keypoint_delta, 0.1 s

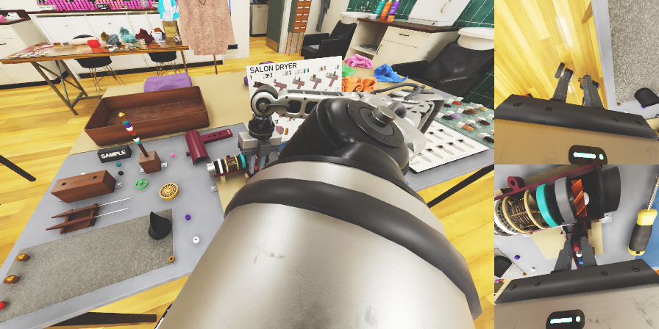R 27 389 346, -7 99 -16, 95 12 30, 18. L -361 334 -72, 0 100 0, 21 0 98, 27. Base. Head -64 47. Camera 456, 0 73 68, 100 0 0

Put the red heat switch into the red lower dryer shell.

R500503501517502505483498495 L500500500500500500500500500 B500500500
